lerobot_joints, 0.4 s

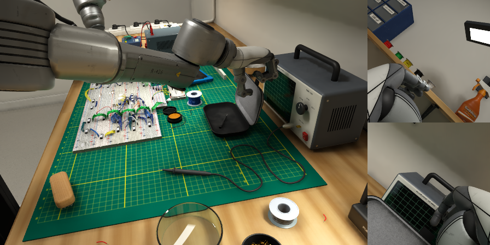R joints 82 56 -96 88 25 -34 89, 845 -212 921, 37 6 -93, 92 15 38, 30, tips 14 19 122, 17 83 123, 7 47 80, -11 43 71. L joints 43 28 -36 128 -30 -68 132, 630 77 1205, 73 -68 10, -60 -71 -37, 104, tips 9 10 133, 25 -112 135, 7 -113 135, -11 -113 131. Torso joints 629. Camera 557 -792 1223, 12 84 -53, 98 -19 -8
{"right_j1.pos": 81.6, "right_j2.pos": 56.4, "right_j3.pos": -96.3, "right_j4.pos": 88.4, "right_j5.pos": 24.7, "right_j6.pos": -33.6, "right_j7.pos": 88.9, "right_grip.pos": 29, "right_thumb_x.pos": 14.4, "right_thumb_y.pos": 18.7, "right_thumb_z.pos": 122.4, "right_index_x.pos": 16.5, "right_index_y.pos": 82.8, "right_index_z.pos": 123.2, "right_middle_x.pos": 7.0, "right_middle_y.pos": 47.3, "right_middle_z.pos": 80.0, "right_ring_x.pos": -10.8, "right_ring_y.pos": 43.3, "right_ring_z.pos": 71.3, "left_j1.pos": 42.7, "left_j2.pos": 28.1, "left_j3.pos": -35.9, "left_j4.pos": 128.3, "left_j5.pos": -30.0, "left_j6.pos": -67.5, "left_j7.pos": 132.0, "left_grip.pos": 100, "left_thumb_x.pos": 8.8, "left_thumb_y.pos": 9.9, "left_thumb_z.pos": 133.1, "left_index_x.pos": 24.9, "left_index_y.pos": -112.5, "left_index_z.pos": 134.8, "left_middle_x.pos": 6.5, "left_middle_y.pos": -112.5, "left_middle_z.pos": 135.3, "left_ring_x.pos": -11.4, "left_ring_y.pos": -113.2, "left_ring_z.pos": 131.3, "t1.pos": 629.1}

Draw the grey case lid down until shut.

{"right_j1.pos": 80.1, "right_j2.pos": 60.8, "right_j3.pos": -95.5, "right_j4.pos": 98.1, "right_j5.pos": 20.1, "right_j6.pos": -38.5, "right_j7.pos": 92.6, "right_grip.pos": 29, "right_thumb_x.pos": 14.8, "right_thumb_y.pos": 19.2, "right_thumb_z.pos": 122.4, "right_index_x.pos": 15.9, "right_index_y.pos": 83.0, "right_index_z.pos": 123.1, "right_middle_x.pos": 7.0, "right_middle_y.pos": 47.3, "right_middle_z.pos": 80.1, "right_ring_x.pos": -10.8, "right_ring_y.pos": 43.5, "right_ring_z.pos": 70.8, "left_j1.pos": 42.6, "left_j2.pos": 28.1, "left_j3.pos": -36.0, "left_j4.pos": 128.4, "left_j5.pos": -30.2, "left_j6.pos": -67.5, "left_j7.pos": 132.1, "left_grip.pos": 100, "left_thumb_x.pos": 8.8, "left_thumb_y.pos": 9.9, "left_thumb_z.pos": 133.1, "left_index_x.pos": 24.9, "left_index_y.pos": -112.5, "left_index_z.pos": 134.8, "left_middle_x.pos": 6.5, "left_middle_y.pos": -112.5, "left_middle_z.pos": 135.3, "left_ring_x.pos": -11.4, "left_ring_y.pos": -113.2, "left_ring_z.pos": 131.3, "t1.pos": 629.9}
